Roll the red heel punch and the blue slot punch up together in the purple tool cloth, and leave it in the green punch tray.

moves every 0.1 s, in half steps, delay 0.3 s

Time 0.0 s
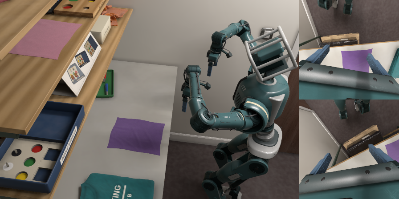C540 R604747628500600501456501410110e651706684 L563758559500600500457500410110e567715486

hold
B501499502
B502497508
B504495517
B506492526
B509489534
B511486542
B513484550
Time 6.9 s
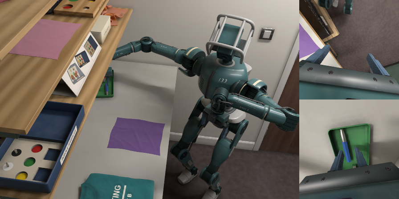C540 R436804656500600500402500481033e504740684 L590758512500600500569500428110e660715491

R516542520
R506540509
R502540501
R500538500
R500524500
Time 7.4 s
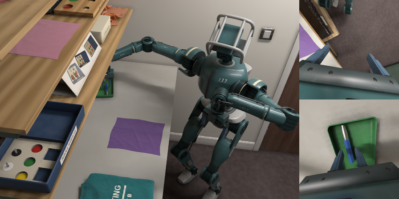C540 R438810660500600500401500485033e506741688 L590758512500600500569500428110e660715491

hold
hold
R500500500500500500476
hold
hold
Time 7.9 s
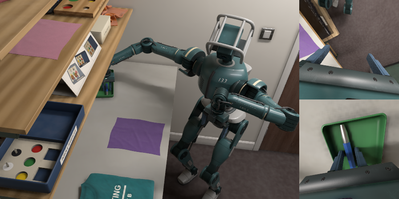C540 R439818660500600500401500485033e506743686 L590758512500600500569500428110e660715491

hold
hold
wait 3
R501462498
R506428492
R522426467500504500500
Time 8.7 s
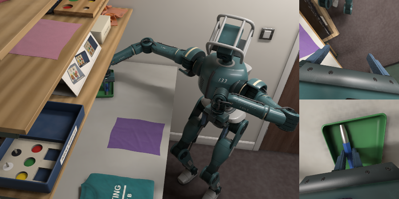C540 R439818660500600500401500485019e506743686 L590758512500600500569500428110e660715491

R542450444500506500500
R555476424500506500500
R561492416498506499500
R565500413498508499500e497494491
R564500411498508499500e492490487
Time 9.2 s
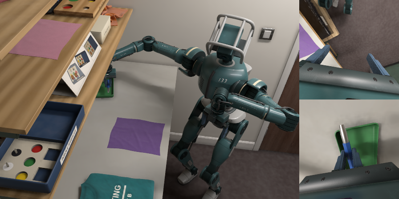C540 R445804651499600500401499487019e508741690 L590758512500600500569500428110e660715491

R564500411498506499500e487490480
R565502413498506499500e483490472
R565502413500508500500
R564500411500508500500
R566500412499506497500
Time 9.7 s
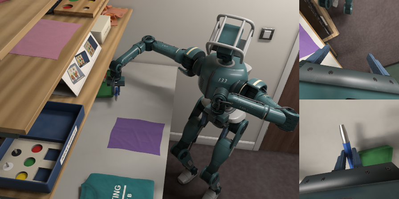C540 R460804630500600500400500493019e507739688 L590758512500600500569500428110e660715491

R565500413498506499500
R565500413498508499500
R563500412498508499500e476486431
R563500412500506500500e478484425
R565500413500506500500e481486423
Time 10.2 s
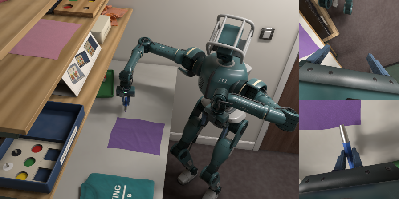C540 R477805607500600500400500500019e501737677 L590758512500600500569500428110e660715491

R566500412498508499500e486486416
R566500412498508499500
R563500412500506500500
R565502413500506500500
R565504413498508499500
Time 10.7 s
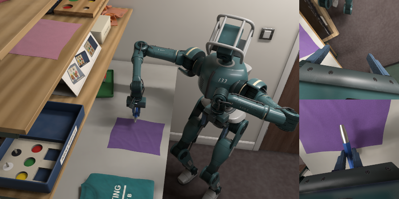C540 R494806584500600500400500507019e495733656 L590758512500600500569500428110e660715491

R561510418498508499500
R547534440
R529558464500502500500
R511558483
R501540496e501516491
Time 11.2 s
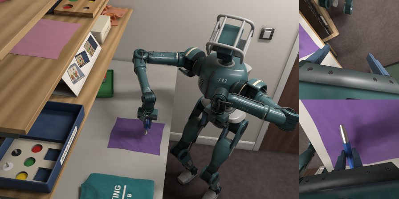C540 R510807561500600500401500514019e496733631 L590758512500600500569500428110e660715491

R500518500e500502500
hold
R500500500
hold
R500502500500500500510
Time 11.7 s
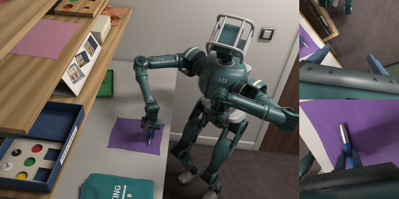C540 R514818556500600500401500515019e497738624 L590758512500600500569500428110e660715491

R500502500498500499507
hold
R499500502500500500500
R502502501
hold
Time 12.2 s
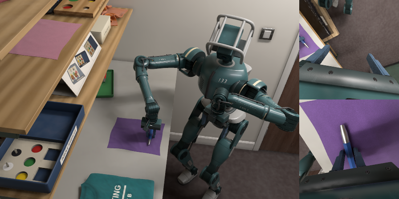C540 R514818556500600500401500514028e497738624 L590758512500600500569500428110e660715491

R499496502
R498464503
R493432510
R477434538
R459460569500496500500
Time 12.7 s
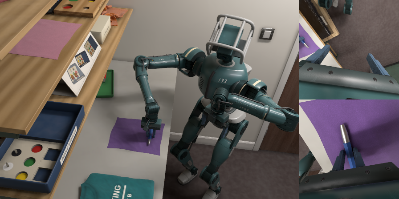C540 R514818556500600500401500514026e497738624 L590758512500600500569500428110e660715491

R446484589502496501500
R443494594501496503500e495492598
R443498597501496503500
R443498594502496501503
R441500596502496501500
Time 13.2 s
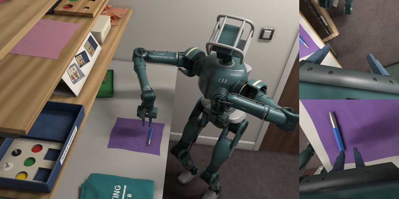C540 R506806569500600500401500513026e495733640 L590758512500600500569500428110e660715491

R441500596502496501500
R443500597502496501500
R443500597502496501500
R443498594501496503500
R443498594501496503500
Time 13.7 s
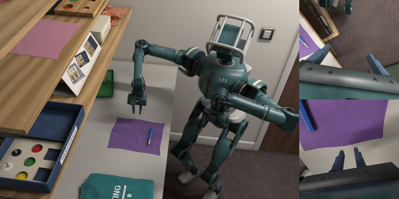C540 R490806597499600500400499508029e499736672 L590758512500600500569500428110e660715491

R444498595502496501500
R443498597502496501500
R443498597501496503500
R443500597501496503500
R443500597502496501500
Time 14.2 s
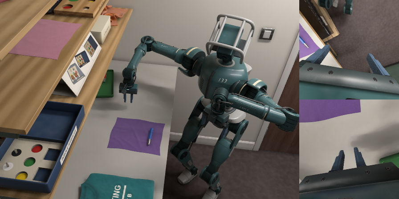C540 R477805620498600500400498505029e507740688 L590758512500600500569500428110e660715491

R443498594502494501503
R443500594
R444500595502496501500
R444498595501496503500
R444498595501496503500
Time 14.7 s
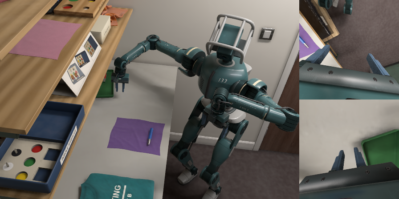C540 R462805645497600500400497501030e515743699 L590758512500600500569500428110e660715491

R443498597502496501500
R443500594502496501500
R443500594501496503500
R444500592501494503500
R447500587
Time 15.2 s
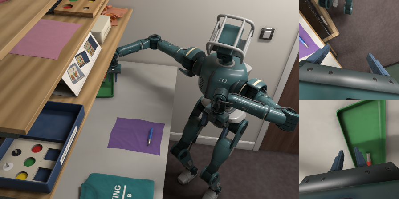C540 R447805671496600500400496497032e517744701 L590758512500600500569500428110e660715491

R451500581502496501500e456486447 Le500500500
R464500558
R480494527
hold
hold
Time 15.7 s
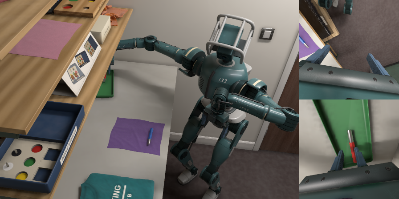C540 R433805695496600499400496493032e510742692 L590758512500600500569500428110e660715491

hold
hold
R499530494500504500500
R499558490501506498500
R500566493
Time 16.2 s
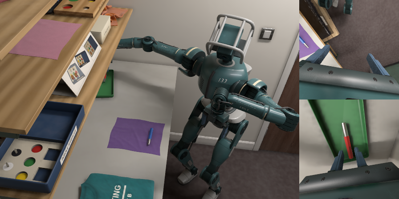C540 R431805698495600499400495493032e507741689 L590758512500600500569500428110e660715491

R498554496
R498530499
hold
hold
R500502500498500499477
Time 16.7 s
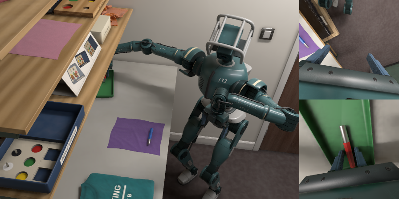C540 R430817697496600500400496495032e505745685 L590758512500600500569500428110e660715491

hold
R498502499
hold
hold
hold
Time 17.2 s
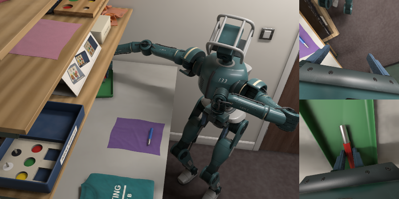C540 R430817697496600500400496495019e504746684 L590758512500600500569500428110e660715491

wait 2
R501464498
R507428493
R524426471500502500500
R540450443500504500500
R551474423500504500500
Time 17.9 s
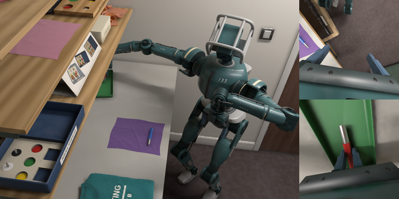C540 R431811696496600500400496495019e506743688 L590758512500600500569500428110e660715491

R556490412
R562498407498504499500
R563500405
R563502405499504497500
R563502405
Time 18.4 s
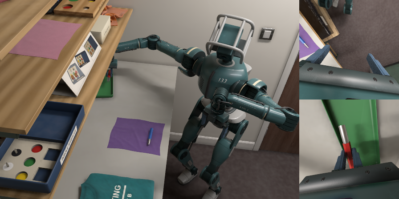C540 R442804679496600500400496498019e515744699 L590758512500600500569500428110e660715491

R564502403499504497500
R564502403
R562502402497502498500
R561502404498504496500
R563504405499504497500
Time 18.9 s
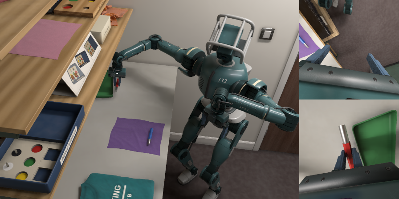C540 R459804654496600501400496502019e518744702 L590758512500600500569500428110e660715491

R563502405
R563500405498502499500e465480458 Le500500500
R563500405498504499500e462474449
R562500407498504499500e462470441
R565502406499504497500e460474433
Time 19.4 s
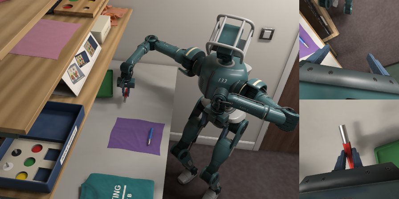C540 R475805629497600501400497504019e512743695 L590758512500600500569500428110e660715491

R562500407499504497500
R563500405
R563500405498504499500
R562500407498504499500
R562500407
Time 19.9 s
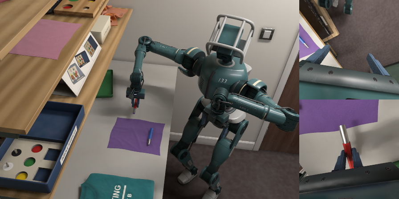C540 R491806604498600501400498508019e502736678 L590758512500600500569500428110e660715491

R562500407499504497500e486484395
R562500407e493486395
R564502408498504499500e501492393
R564504408e510496391
R561504408498504499500
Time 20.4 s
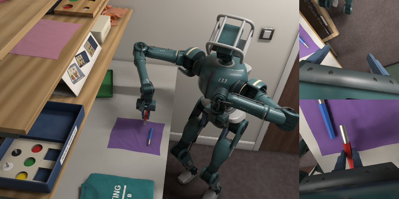C540 R508806579499600501401499511019e495732652 L590758512500600500569500428110e660715491

R549526427
R532554452
R515560477
R503546492
R497526501
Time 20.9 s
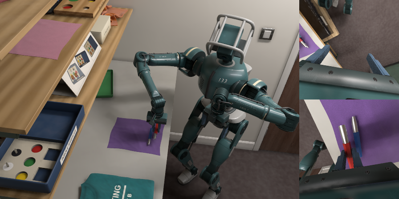C540 R522810557500600500401500514019e498732625 L590758512500600500569500428110e660715491

hold
hold
hold
R499506502500500500510
R499506502500500500506
hold
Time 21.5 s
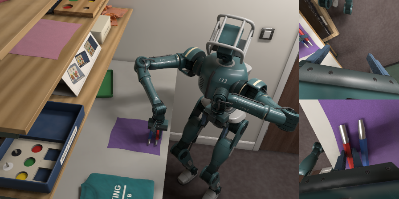C540 R523818555500600500401500514019e499737620 L590758512500600500569500428110e660715491

hold
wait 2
R501492503
R501458503
R499424502
R499412502
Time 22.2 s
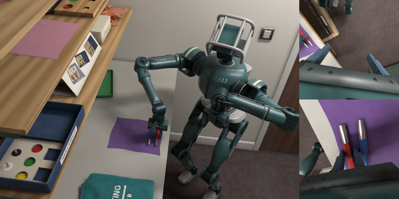C540 R523818554500600500401500514025e499737620 L590758512500600500569500428110e660715491

R499426502
R500460500
R500488500
hold
hold
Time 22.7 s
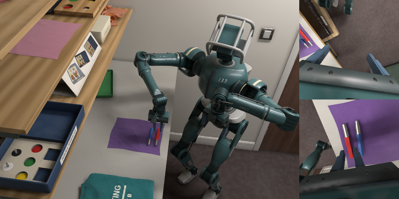C540 R524802555500600499401500514025e499729623 L590758512500600500569500428110e660715491

B500501498
B502503491
B504507480
B507511468
B509516457
B512519447
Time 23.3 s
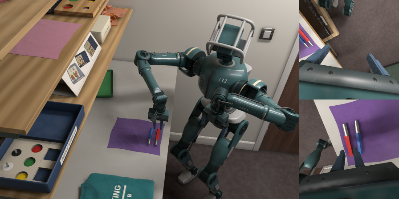C540 R523800555500600500401500515025e499729624 L589758512500600500568500427110e659715490

B514522439
B515524432
B516526426
B518527422
B518527420
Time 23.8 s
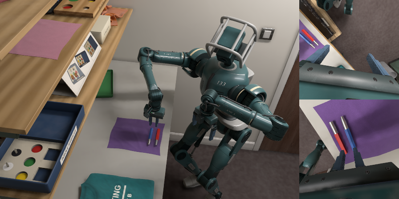C540 R517800562500600500405500531025e504729634 L574758509500600500555500417110e640715475

B518527421
B517527423
B517526428
B515523433
B513520441
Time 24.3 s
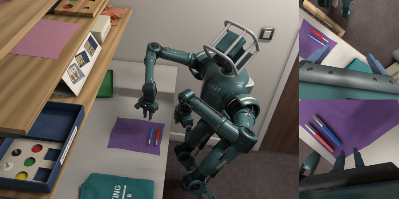C540 R508800577500600500418500557025e517729649 L549758509500600500529500404110e602715458

B511517449
B509514460
R500500500 B506511471
B503507483
hold
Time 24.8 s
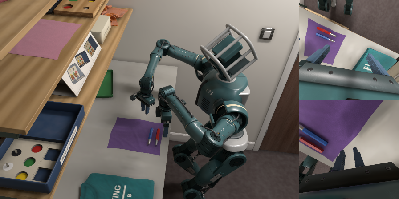C540 R505800591500600500435500576025e532729659 L527758515500600500504500400110e564715453

hold
hold
hold
R539512478500472500500 L501524498500528500488
R579524457500444500503 L503548499500556500476
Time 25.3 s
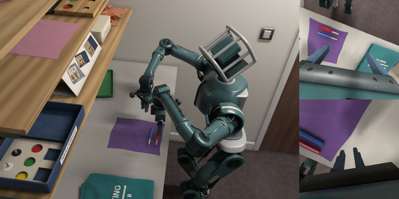C540 R505800593500600500438500578025e534729660 L524758517500600500500500400110e560715453

R597530444500432500500 L504560501500566500500
R596528446500432500500 L504558501500566500478
R596528446500432500500 L503558499500568500500e498526492
R591526450500436500500 L503556499502568501484e500524493
R556516470500460500500 L504556501502568501500e499524494
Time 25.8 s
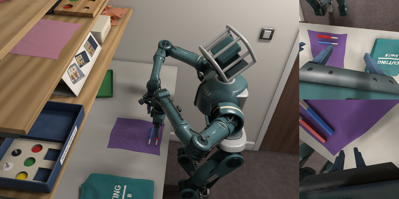C540 R518804586500600500416500554028e532730657 L524766517500600500469500405088e559720451

R519506489 L504558501500568500485
L504558501500566500500
L503556499500566500485
L504556501502568501500
L505556503502568501486
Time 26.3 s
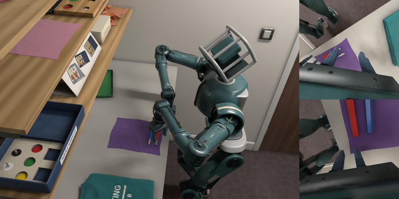C540 R535809576499600500401499514028e528733647 L525782517500600500419500442054e558727450

L504552508500564500500e491516503
L504548512499556502500e484512509
L504548522499536502500e476510518
L506548535e467516524
L507544543e462518528
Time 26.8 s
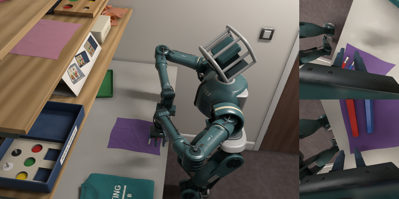C540 R535809576499600500401499515028e528733647 L526796517500600500400500499028e556734449

L509536544e463514531
L505522529
L501508510
hold
hold
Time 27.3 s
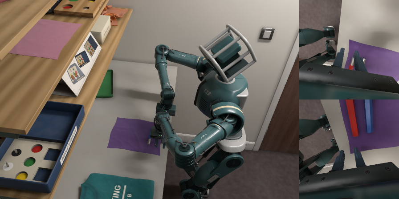C540 R535809576500600500401500515028e528732647 L528808527500600500401500515028e548738456

hold
R492524504 L492524497501500498500
R486544507499498497500 L484544494
R488544507 L486544496
R495530504 L491530499
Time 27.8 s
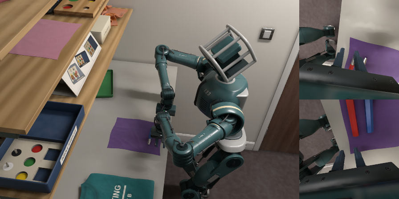C540 R535809576500600500401500515028e528732647 L528809528500600500401500515028e546738457

R500524500 L500524500
R501522498 L500522500
L500514500
L500514500501500498500
hold
